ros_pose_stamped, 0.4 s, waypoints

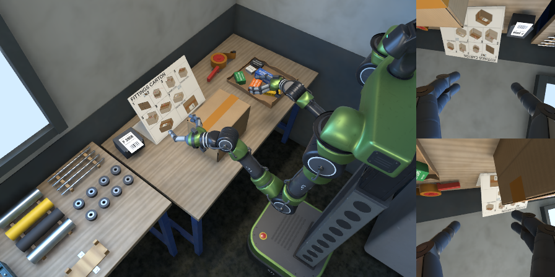R 564 -249 240, 90 27 -33, -26 96 9, 90, tips 0 -54 145, 12 53 147, -12 53 147. L 623 262 364, 90 -28 -33, 26 96 -9, 90, tips 0 54 145, 12 -52 147, -12 -53 147. Base. Camera 78 825 1368, 34 -47 -82, -80 -60 1
right_pose: {position: {x: 0.5635, y: -0.2486, z: 0.2398}, orientation: {x: -0.079, y: 0.811, z: 0.113, w: 0.568}}
right_gripper: {position: 0.0896}
right_thumb: {thumb_x: 0.0000, thumb_y: -0.0541, thumb_z: 0.1455}
right_index: {index_x: 0.0115, index_y: 0.0527, index_z: 0.1467}
right_middle: {middle_x: -0.0115, middle_y: 0.0526, middle_z: 0.1466}
left_pose: {position: {x: 0.6230, y: 0.2618, z: 0.3636}, orientation: {x: 0.081, y: 0.810, z: -0.114, w: 0.569}}
left_gripper: {position: 0.0896}
left_thumb: {thumb_x: 0.0000, thumb_y: 0.0541, thumb_z: 0.1454}
left_index: {index_x: 0.0115, index_y: -0.0523, index_z: 0.1470}
left_middle: {middle_x: -0.0115, middle_y: -0.0529, middle_z: 0.1469}
base: {forward: 0.0000, left: 0.0000, turn_left: 0.000}

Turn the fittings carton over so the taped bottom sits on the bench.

right_pose: {position: {x: 0.5654, y: -0.2505, z: 0.2379}, orientation: {x: -0.078, y: 0.811, z: 0.114, w: 0.568}}
right_gripper: {position: 0.0902}
right_thumb: {thumb_x: 0.0000, thumb_y: -0.0543, thumb_z: 0.1454}
right_index: {index_x: 0.0115, index_y: 0.0531, index_z: 0.1466}
right_middle: {middle_x: -0.0115, middle_y: 0.0529, middle_z: 0.1465}
left_pose: {position: {x: 0.6061, y: 0.2601, z: 0.3226}, orientation: {x: 0.081, y: 0.810, z: -0.113, w: 0.569}}
left_gripper: {position: 0.0902}
left_thumb: {thumb_x: 0.0000, thumb_y: 0.0545, thumb_z: 0.1454}
left_index: {index_x: 0.0115, index_y: -0.0527, index_z: 0.1470}
left_middle: {middle_x: -0.0115, middle_y: -0.0535, middle_z: 0.1469}
base: {forward: 0.0006, left: 0.0001, turn_left: 0.000}
